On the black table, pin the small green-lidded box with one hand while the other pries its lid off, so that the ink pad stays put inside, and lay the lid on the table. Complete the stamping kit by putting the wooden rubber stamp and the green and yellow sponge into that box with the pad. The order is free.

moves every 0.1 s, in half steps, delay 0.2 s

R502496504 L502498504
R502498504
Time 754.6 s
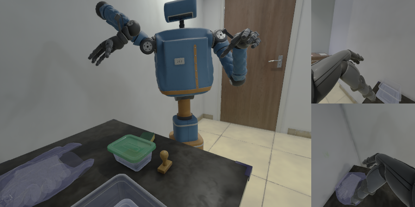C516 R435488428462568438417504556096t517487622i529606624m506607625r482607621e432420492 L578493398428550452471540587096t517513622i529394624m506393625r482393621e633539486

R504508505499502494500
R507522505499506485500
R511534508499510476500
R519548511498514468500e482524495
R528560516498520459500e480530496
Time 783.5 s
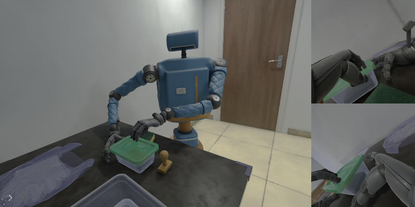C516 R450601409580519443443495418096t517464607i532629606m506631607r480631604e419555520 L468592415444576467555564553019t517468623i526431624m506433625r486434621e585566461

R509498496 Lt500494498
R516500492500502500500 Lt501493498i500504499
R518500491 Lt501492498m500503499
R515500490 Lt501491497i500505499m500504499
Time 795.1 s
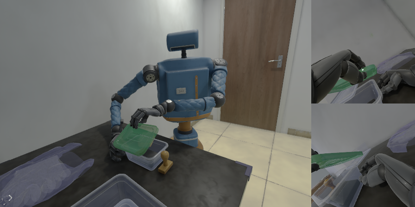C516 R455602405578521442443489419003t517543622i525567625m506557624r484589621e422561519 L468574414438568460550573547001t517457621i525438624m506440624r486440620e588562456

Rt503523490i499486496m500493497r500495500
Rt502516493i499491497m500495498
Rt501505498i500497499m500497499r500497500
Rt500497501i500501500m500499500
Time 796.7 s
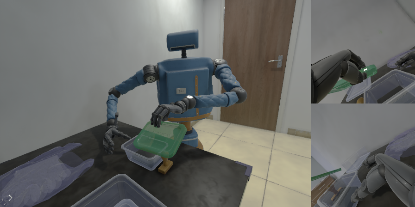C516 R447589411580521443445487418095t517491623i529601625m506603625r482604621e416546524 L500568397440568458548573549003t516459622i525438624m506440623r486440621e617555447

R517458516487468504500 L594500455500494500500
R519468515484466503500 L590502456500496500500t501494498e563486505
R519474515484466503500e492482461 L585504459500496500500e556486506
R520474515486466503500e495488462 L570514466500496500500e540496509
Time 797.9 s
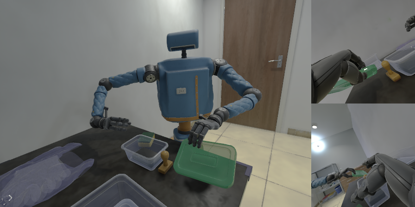C516 R459572422597525503515455412095t517491623i529601625m506603625r482603621e411531502 L533587380444571458547569555003t517459622i525438624m506441623r486441621e637561453

R523496515481478520500 L500540500510500493500
R523500515482480522500 L502534499510500493500
R522502518483480524500 L501534502512500492500
R521504516482484527500 L500530500515500490500t501491498i500507498m500501501r499501500
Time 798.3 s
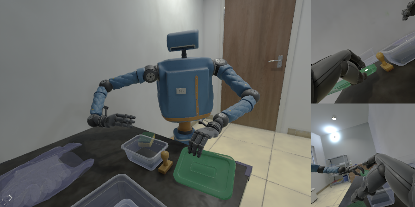C516 R463573425590541516537448423095t517491623i529601625m506603625r482603621e411532501 L532596380448577463550563560004t516460622i525439624m506440623r486441620e634561452

R520508515480486527500 L499524498519500489500t502489497i500505499m500503500r499501500
R519512515480488527500 L499520498523500487500t502486496i500503499r499502499
R519512515481490529500 L499522498524500486500
R519514515481492529500 L502522499523498487500t502480493i500504498m500509497r500504499
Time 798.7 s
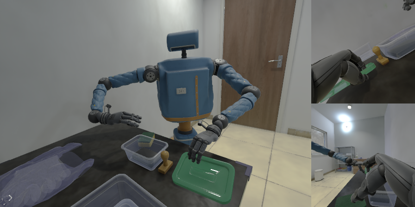C516 R467576428577561518556447436095t517491623i529601625m506603625r482603621e410526499 L532601379454584472554552566015t516468625i525440624m506434625r486436622e631552447

R520516515479492530500 L503518501520498490500t503478493m500510497r500504499
R519516515479492530500 L504514503514500493500t503481494i500502499m500508497r500503499
R519516515481492529500 Lt502492497i501495501m500502499r500498499
R519518515481492529500 Lt501504498i501489501m500497499r500496499
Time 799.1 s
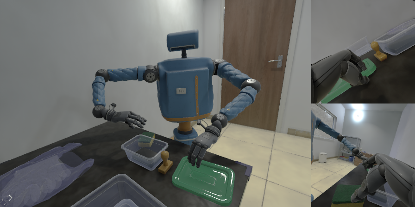C516 R470581430560579511572453448095t517491623i529601625m506603625r482603621e411511495 L532604379460589479557543570021t516473625i525440623m506432625r486433622e627544443

R519518515481492529500 Lt501508499i501490501m500495500r500495500
R517516516480492527500 L501500506t500510500i501492501m500496500r500495500
R519516517478492528500 L502498508t500511500i500497500
R521518516479492530500 L503498507503500501500t500511501m500499500
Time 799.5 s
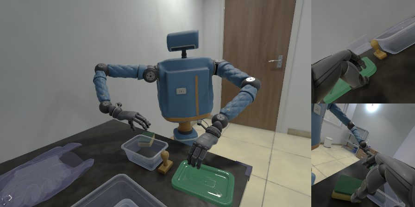C516 R473585432543590503582462458095t517491623i529601625m506603625r482603621e412505494 L532605379460590481557540571028t517472623i526429625m506428625r485429621e627542442

R519520517481492529500 Lt500510501
R519518515482492527500 L503500505t500509501m500501500
R516514515483492524500 L503500507t499509501
R512510512487494520500
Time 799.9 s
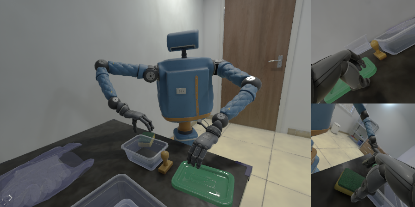C516 R476591435520597489592477469095t517491623i529601625m506603625r482603621e414498492 L533604379460590482557539572035t518478623i526427624m506427625r485427621e627541442

R511508508491496513500
R507504505495498507500
hold
hold
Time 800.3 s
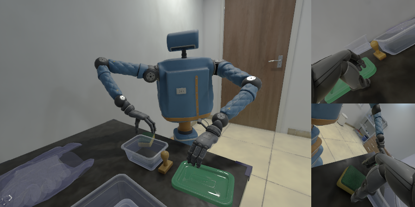C516 R478594436510598482595485474095t517491623i529601625m506603625r482603621e415495490 L533604380460590483557539572036t517480623i526427624m506427625r485427621e628541442

hold
R503514501500498500500 L506484508
R504532500 L510466511t498511500i500497500m500496499r500496500
R504536500501496502500 L505446511499496507500t499509500i501491500m500491500r499491500
R504532498 L495436513498494514500t500508500i501487500m500487500r499488500e524494504
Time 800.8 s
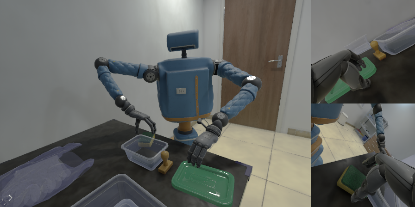C516 R478596436510598482596486474095t517491623i529601625m506603625r482603621e415499488 L534602380460590483557539572041t517485624i526427624m506427625r485427621e630538441

R504526498 L483444511497490521500t501504500r499491500
R503522501t500506501i500499500m500498500r500497500 L468458507497486526500t501501500
R501512502t500511501i499493500m500492500r501492500 L462470505496484529500i500499500
Rt500514500i499491499m500489499r501488500 L460472504495484531500
